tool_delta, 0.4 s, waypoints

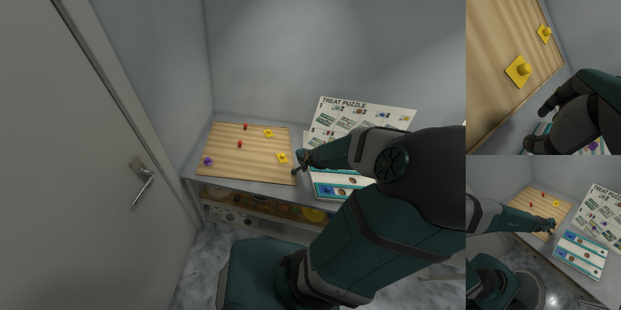R 326 592 435, 31 95 2, -7 0 100, 18, tips 15 24 124, 15 70 126, 6 43 74. Base. Camera 678, 0 76 65, 100 0 0

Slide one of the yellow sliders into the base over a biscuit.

R558564482480472457501t500500500i500499500m500500500 B500500500
